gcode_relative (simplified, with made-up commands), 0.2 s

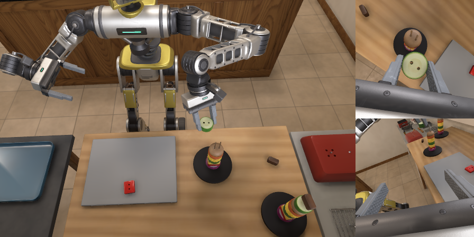R 356 -175 1124, 12 93 -34, 99 -14 -4, 110. L 499 279 1091, 38 19 -91, 45 -89 0, 45. Camera 881 213 1732, -53 -3 -85, -2 100 -3

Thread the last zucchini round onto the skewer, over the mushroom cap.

T2 G91 G1 X0.2 Y4.6 Z4.5 A-0.2 B0.0 C2.3 S42.2
